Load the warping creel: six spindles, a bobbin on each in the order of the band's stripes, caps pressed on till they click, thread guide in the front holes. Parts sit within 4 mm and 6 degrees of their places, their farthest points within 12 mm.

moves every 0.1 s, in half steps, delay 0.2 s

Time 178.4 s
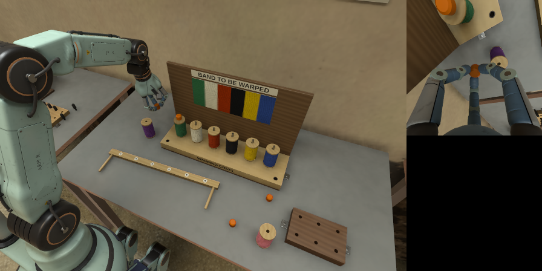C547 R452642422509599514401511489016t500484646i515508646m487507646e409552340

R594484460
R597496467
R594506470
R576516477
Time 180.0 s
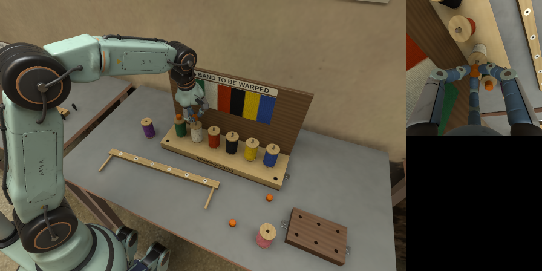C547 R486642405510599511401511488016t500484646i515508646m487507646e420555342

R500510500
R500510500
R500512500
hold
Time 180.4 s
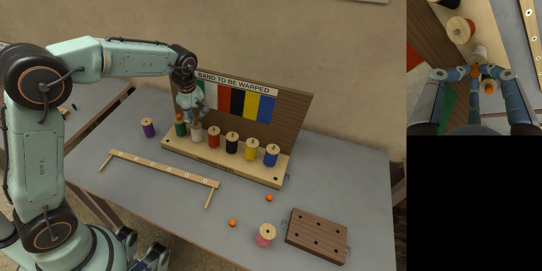C547 R487645405510599511401511488016t500484646i515508646m487507646e420556343

hold
hold
R500510500t500520489i475486483m523486484
R500522500t500524486i470483478m528483479
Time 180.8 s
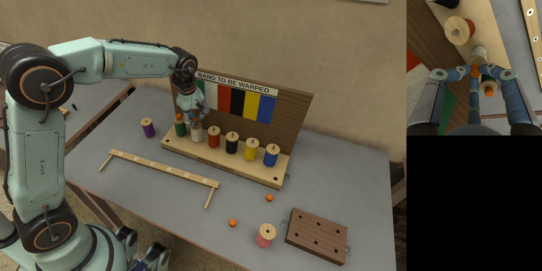C547 R487646405510599511401511488016t500484646i515508646m487507646e421556343

R500526500t500524485i470483477m529483478
R500526500
R500532500i471484478m530483477
R500536500500500502500t500524486i471484479
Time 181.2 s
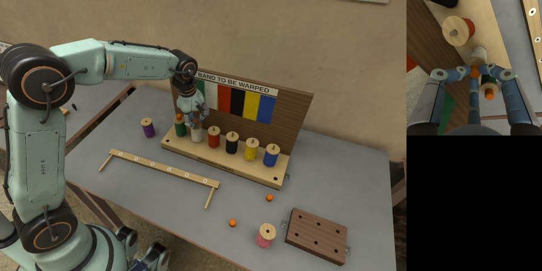C547 R487648405511599512401512488015t500485645i514508645m487507645e421556343

R500532500
Rt500519489i474486483
Ri478486485m524502487
hold
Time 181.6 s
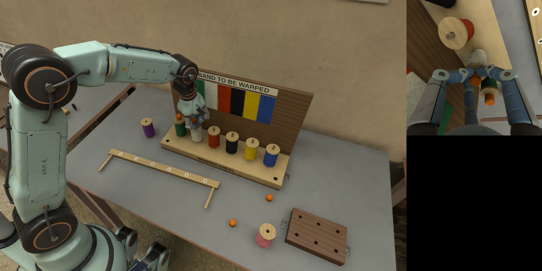C547 R488651405510599512401512489002t500493641i507502640m491490639e422557344

Ri482493487m524499487
R491508504t500506496i490498493m517503493
R491502504t500491503i506507503m500511503
R491500504t500481505i518514506m487519507
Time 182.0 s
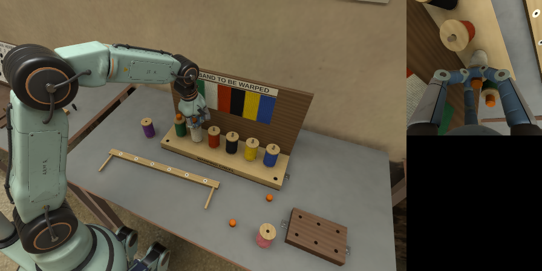C547 R488651405511599512401512489001t500494641i505497640m491490639e422557344

R491496502t500480505i520515507m484521507
R492476500495500505500t500482505i519516506m485520506
R494456501488500510500t500493502i515515505m491514503
R497450504485500513500i504508502m498505501
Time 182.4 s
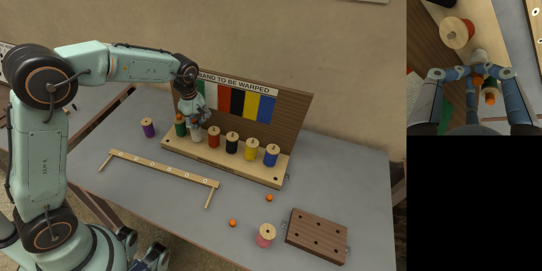C547 R486649405509599510401510489033t500474646i523509646m478509646e422557344

R497458505483500513500t500501500i497501500m501501500
R499478504488498508500i495498499
Ri496497499
R500500500500500502500
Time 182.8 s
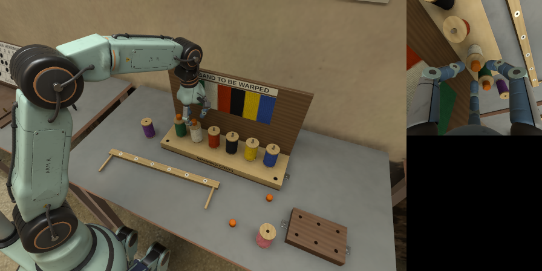C547 R485640406501600500401501488042t500472647i527516647m475514647e425559347

hold
hold
R498504498t500506500i495497500m504497500
R497506495
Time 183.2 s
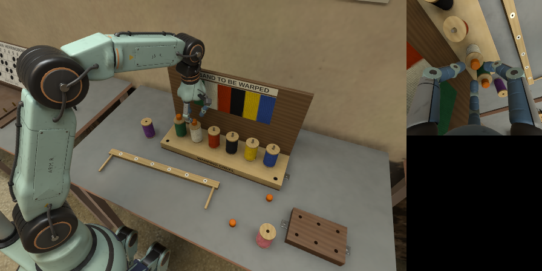C547 R485640406500600500401500488039t500473647i524514647m476514647e425559347

R497506495t500506500m504498500
Rt500506500i495497500m505498500
R500504500t500506500i495497500m505498500
Rt500506500m505498500
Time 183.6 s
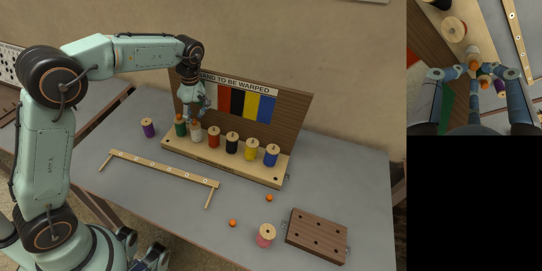C547 R485641405500600500401500488027t500480647i519511647m480511647e425559347

R500504500t500506500i495497500m505497500
R500504500t500506500i495497500m505497500
R500504500t500506500i495497500m505497500
R500504500t500506500i495497500m505497500
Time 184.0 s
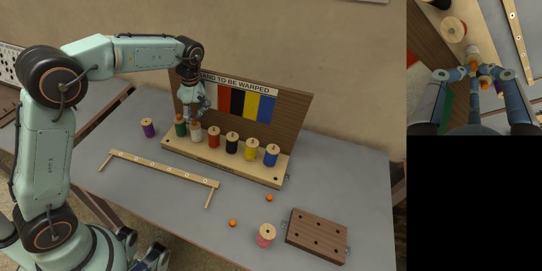C547 R485642405500600500401500488015t500487647i514508647m485509647e425559347

R500504500t500506500i495497500m505497500
R500506500i495497500m505497500
R500514500t500503499i495497499m505497499
R500522500t500503499i498498499m502498499
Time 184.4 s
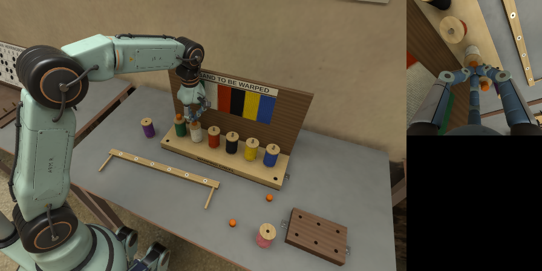C547 R485643405500600500401500488001t500494648i508505648m491505647e425559347

R500528500t500508495i491495494m508495495
R500536500t500509496
R498538500
hold
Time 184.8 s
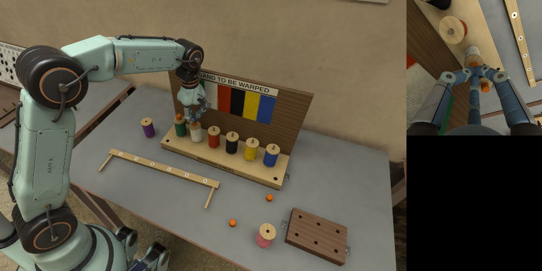C547 R485644405501600500401501488000t500494647i508505647m493504646e425559347

hold
R502530502
R506526501
R508522502
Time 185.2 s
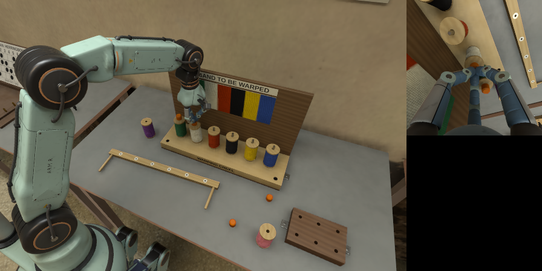C547 R485644405502600501401502488000t500494647i508506647m494504646e425559347

R508518502
hold
R502516500
hold
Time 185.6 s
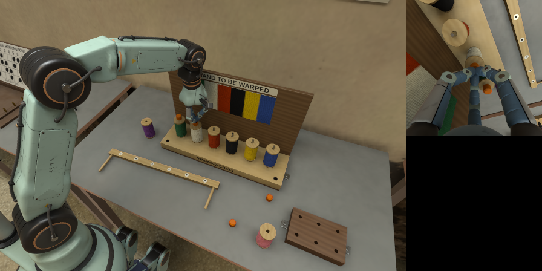C547 R487644405501600500401501487000t500494647i508506647m494504646e426560348

hold
R500508500t500505497i494495496m504497497
R500502500t500494499i502500499m496502500
R500500500t500488499i512505500m486507501
R498496502t500483500i516508500m484509501
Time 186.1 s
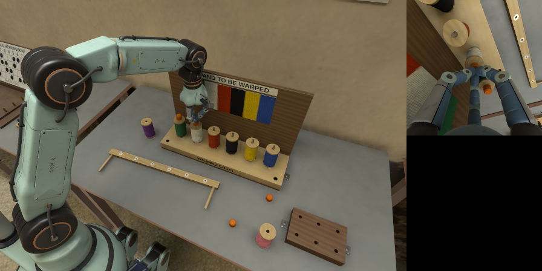C547 R487644405500600500401500487000t500494647i507506647m493505646e426560348

R485482501t500483500m485508501
R467468501m492504500
R436472505
R407488514
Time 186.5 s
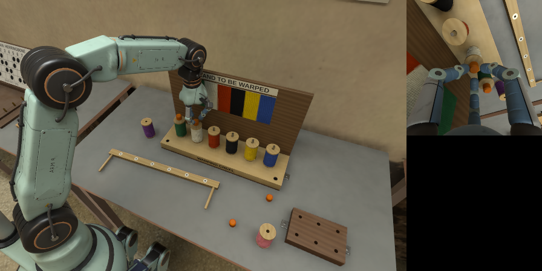C547 R485642405500600500401500488033t500476646i521512646m478513647e424559347

R397498526
R397500536500500500500
R404502550497500495500
R412506560496502489500
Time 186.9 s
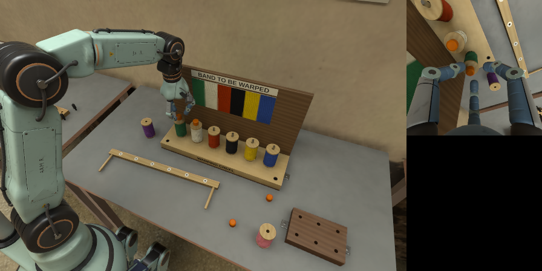C547 R463639410501600500401501488038t500473646i523514646m476513646e414554343

R422510572495502487500
R432512582493502484500
R451516592493502484500
R469522600493502484500
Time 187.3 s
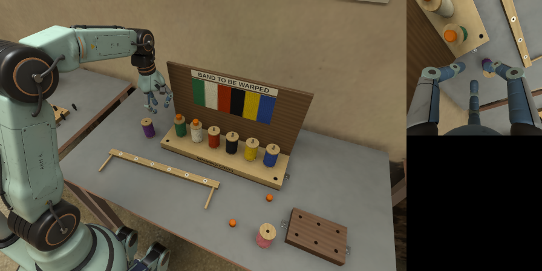C547 R448640423509599496401509489038t500473646i523514646m476513646e410557350

R494528601493502482500
R515534597493502484500
R540540586496500489500
R559544573
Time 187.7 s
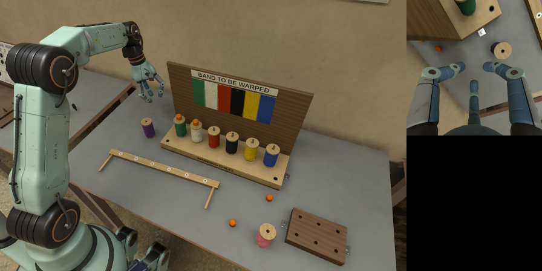C547 R443645444522597489403521489038t500473646i523514646m476513646e411571371

R577550554
R585554536
R589556514
R588556498
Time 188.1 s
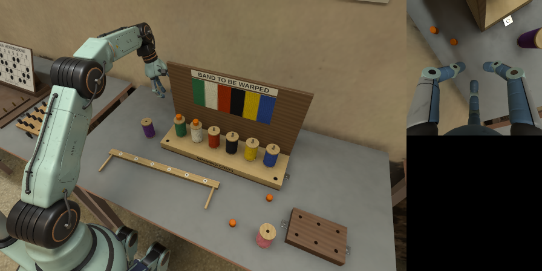C547 R457655458525596488403524489038t500473646i523514646m476513646e418589384

R572548488
R552540484
R527522487
hold
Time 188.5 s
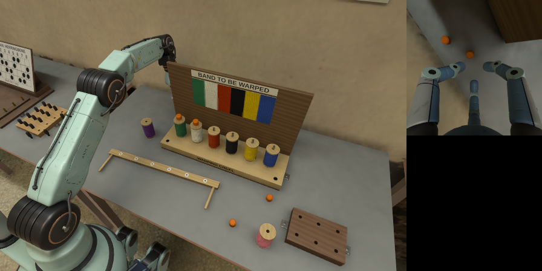C547 R474667458525596488403524489038t500473646i523514646m476513646e426596386

hold
R500500500
R502504500
R506518499
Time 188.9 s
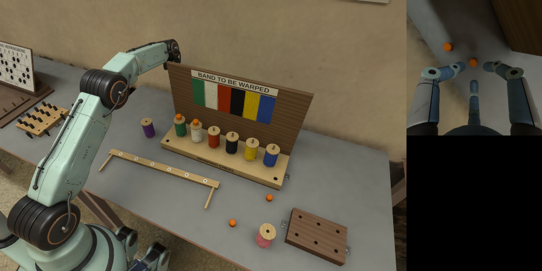C547 R475668457525596489404524489038t500473646i523514646m476513646e426595385

R511534498
R511542498500502500500
R511540498
R507528497
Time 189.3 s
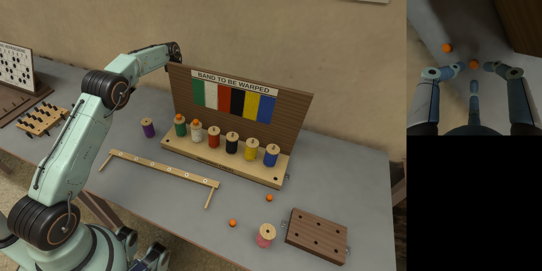C547 R477673457525596488403524489038t500473646i523514646m476513646e427598386

R505518497
R502508498
hold
hold
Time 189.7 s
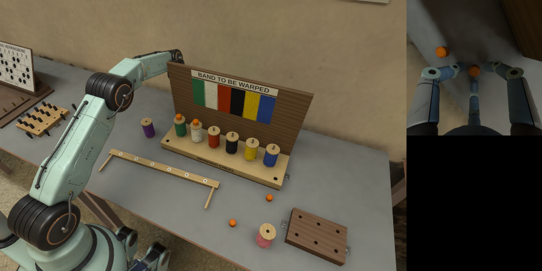C547 R478678456525596488403524490038t500473646i523514646m476513646e428599387

hold
Rt500504500i496498500m504498500
hold
R500502500t500504500i496498500
Rt500504500i496498500m504498500
Rt500504500i496498500m504498500
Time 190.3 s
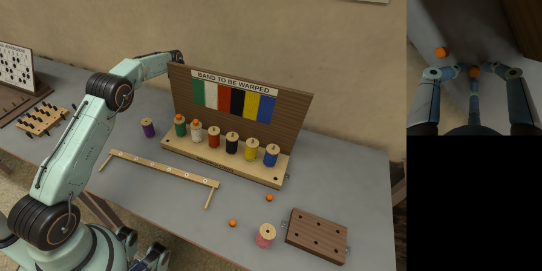C547 R478678456525596488403524490032t500476646i520512646m479512646e428599387

R500502500t500504500i496497500m504498500
Rt500504500i496497500m504498500
Rt500504500i496497500m504498500
Rt500504500i496498500m504498500
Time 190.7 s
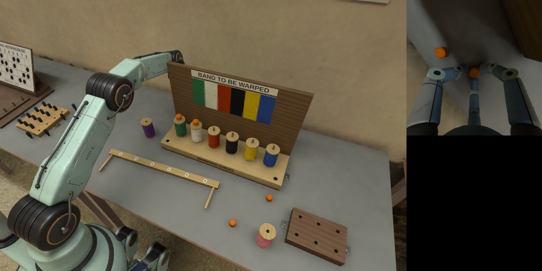C547 R478679456525596488403524490022t500481646i516510646m483510646e428599387

Rt500500499i499500500m501499500
Rt500505498i493496496m507496496
Rt500510495i486492492m514492492
Rt500513494i482490489m518490489
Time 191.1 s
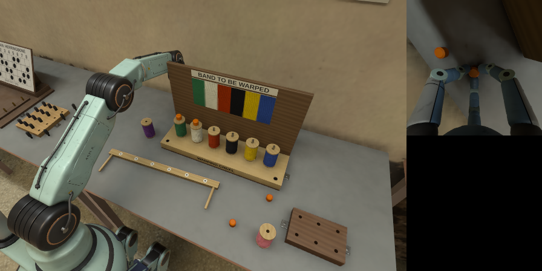C547 R478679456525596488403524490018t500483646i514508647m485508647e428599387

Ri483491490m516491490
R500496500
R500470500500498500500
R498440502
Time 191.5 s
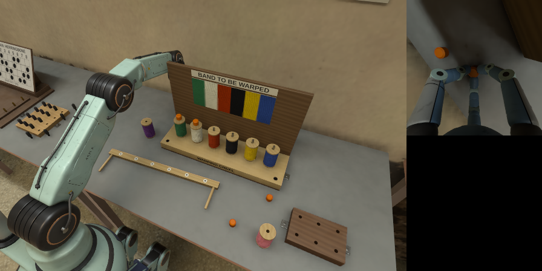C547 R478678456525596488403524490015t500484646i513507646m487507646e428599387

R491416502502496500500m515492491
R487400505504494499500
R481394504506492499500
R477394503506488499500
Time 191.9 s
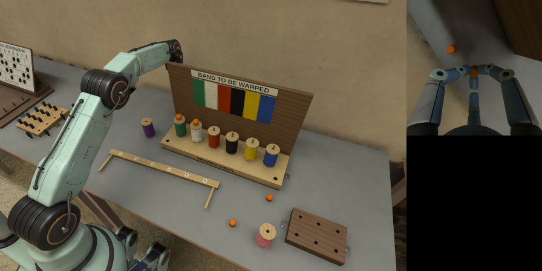C547 R477662457526596491404525487014t500484646i513507646m487507645e426593384

R473396503507486497500
R471398500509486496500
R470398496509486496500
R469398490511484496500
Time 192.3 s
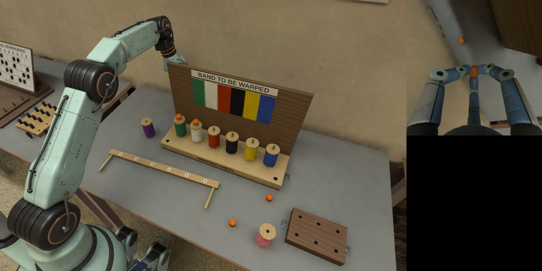C547 R471639457528596499406528480014t500484646i513507646m487507645e422582378

R472400486511484496500
R471400480513484495500
R473402470514484493500
R477404461514484493500
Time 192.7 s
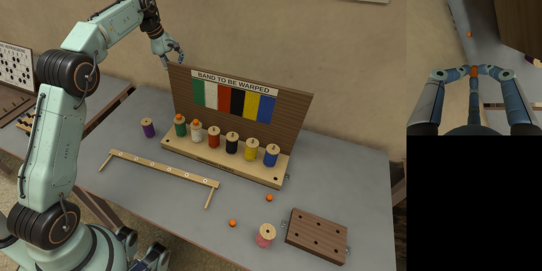C547 R465617455531594511410533471014t500484646i513507646m487507645e416569367

R484410446516486493500
R494420431518490491500
R509442416516496491500t500512494i484491491m516493492
R523466409512502492500
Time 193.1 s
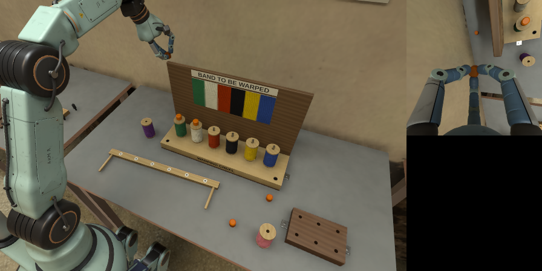C547 R462598444536590526416543467014t500484646i513507646m487507645e409555347

R537494408505508495500
R547516410503514496500
R556534415498518500500
R559542422493522505500
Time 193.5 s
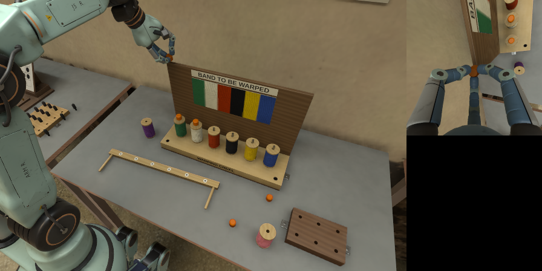C547 R469595424541586530417549474014t500485645i513507646m487508646e403548329

R563548429486524507500
R566552436484524509500t500506497i490495494m509494494
R570558445482524511500
R557548461482518511500t500496504i502503504m497502504
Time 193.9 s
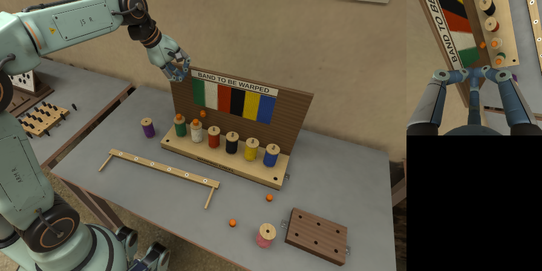C547 R482605408540590516411543485000t500492642i506502642m494503642e405548329

R530526484t500497504
Ri501502504m498501504
Rt500502501i498499501m502499501
R500500500500500500500t500504500i497498500m503498500
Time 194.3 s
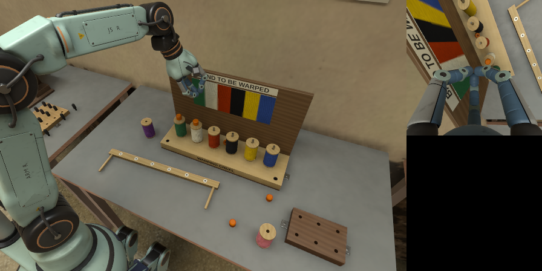C547 R489612402537593506408537489004t500489646i508505647m491505647e410550334

Rt500504500i496497500m505497500
Rt500504500
Ri498499499m503499499
Rt500505498i493496496m506497496
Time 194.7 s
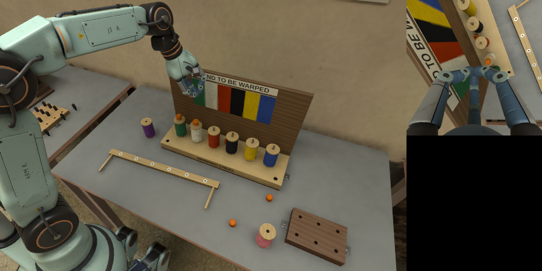C547 R490612402537593506408537489000t500491647i507504648m493504648e410550334

Rm507496496
hold
hold
R513520497501500504500
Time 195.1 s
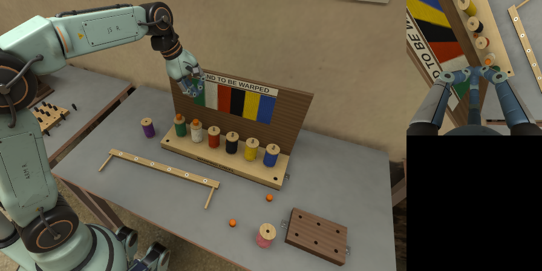C547 R490612402537593506408537489000t500492647i506503647m494504647e410550334

R528542493502500511500t500498499i500500498m500500498
R542562492501502516500t500485500i512507500m487507500
R551572492502502521500t500477500i522513499m478513499
R557574489503500525500t500479500i522513500m478513500
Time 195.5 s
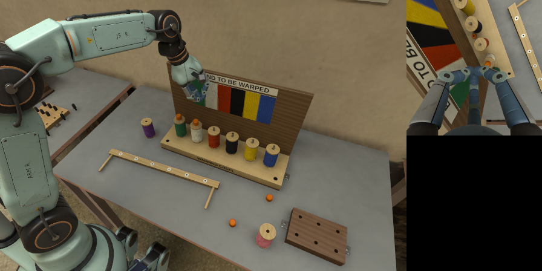C547 R495620401530595506405530489004t500489647i508504646m492504647e415552337

R562570488503500525500t500486500i515509500
R564568486501502523500m493504500
R560568488501502523500t500497500
R547560491503502515500
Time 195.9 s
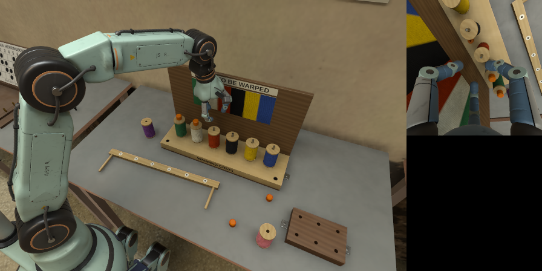C547 R509637399510599508401510491051t500466647i529517647m471517647e430561345

R530546494503500507500
R513524497500500502500
hold
hold
